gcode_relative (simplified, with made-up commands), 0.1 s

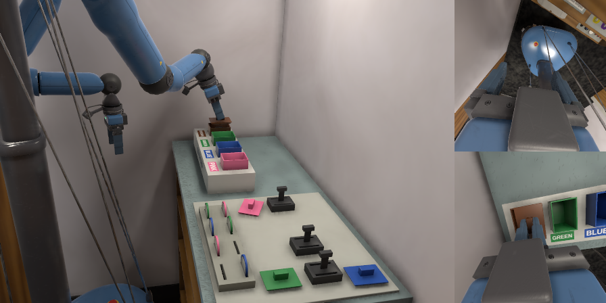R 550 157 147, 33 -10 -94, -27 -96 1, 13. L 165 210 64, 0 0 -100, 0 -100 0, 94. Base. Camera -62 -1143 617, 41 82 -40, 90 -44 2

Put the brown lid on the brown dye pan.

T1 G91 G1 X1.2 Y3.0 Z-2.0 A0.0 B0.0 C0.0 S0.0
